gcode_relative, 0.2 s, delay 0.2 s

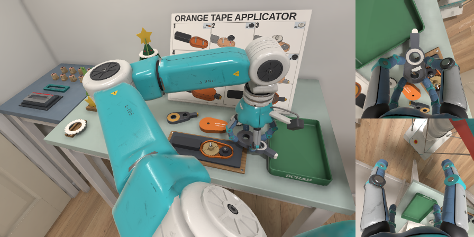R 287 43 152, 0 0 -100, 0 100 0, 126, tips 0 -73 123, 72 0 123, 0 72 123, -72 0 123. L 368 331 62, 0 1 -100, -84 -54 0, 53, tips 0 33 123, 33 0 123, 0 -33 123, -33 0 123. Camera 17 249 465, 55 49 -68, 57 -81 -12

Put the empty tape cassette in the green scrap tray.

T2 G91 G1 X11.6 Y-20.8 Z-1.3 A0.4 B-0.2 C-7.8 S38.1
